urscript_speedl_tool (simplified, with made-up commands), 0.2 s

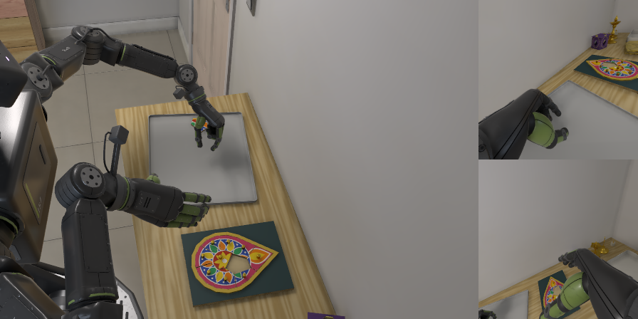R -55 815 597, 27 68 68, 91 6 -42, 96, tips 15 -12 123, 21 106 124, 4 106 125, -13 107 122, -28 104 102. L -8 1182 1042, -11 90 -43, -96 1 28, 14, tips 15 -27 125, 15 -67 125, 7 -43 74, -10 -40 66, -22 -39 60. Base. Camera 1264, 6 77 64, 100 -8 0

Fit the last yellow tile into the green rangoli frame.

right: speedl(in_tool([0.000, 0.000, 0.000, 0.00, 0.00, 0.00]), a=5)
right: rq_move(0)
right: set_thumb([0.000, 0.000, 0.000])
right: set_index([0.000, 0.000, 0.000])
right: set_middle([0.000, 0.000, 0.000])
right: set_ring([0.000, 0.000, 0.000])
right: set_little([0.000, 0.000, 0.000])
left: speedl(in_tool([-0.187, 0.102, -0.093, 0.19, 0.01, -0.38]), a=5)
left: rq_move(219)
left: set_thumb([0.000, 0.000, 0.000])
left: set_index([0.000, 0.000, 0.000])
left: set_middle([0.000, 0.000, 0.000])
left: set_ring([0.000, 0.000, 0.000])
left: set_little([0.000, 0.000, 0.000])
set_base([0.000, 0.000, 0.00])
